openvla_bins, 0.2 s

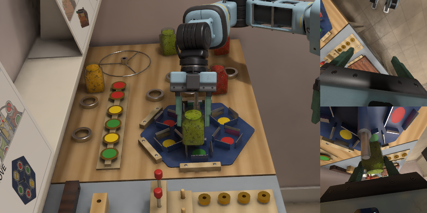R 81 37 1175, -1 100 -1, 99 1 -11, 56. L 338 42 874, 6 82 57, 67 39 -64, 110. Base. Camera 805, -6 -82 -57

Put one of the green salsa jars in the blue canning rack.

134 133 130 128 120 123 107 128 128 128 128 128 128 255 128 128 128
